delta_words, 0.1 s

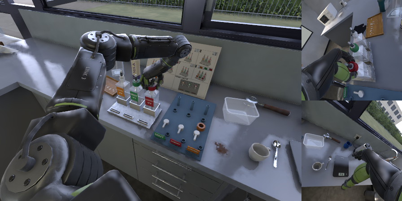R 491 205 208, 0 100 0, 74 0 67, 96, tips 15 -12 123, 21 106 124, 4 106 125, -13 107 122, -28 104 102. L 5 405 564, -1 100 0, 100 1 -4, 28, tips 15 -25 124, 24 -69 125, 6 -69 125, -10 -40 63, -21 -39 57. Base. Head 48 41. Camera 577, 0 66 75, 100 0 0

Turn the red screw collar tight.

R right 0 L left 1 down 1 cw 3 close 15t504466487i497519494m499519492r500500498l501500498 B500500500
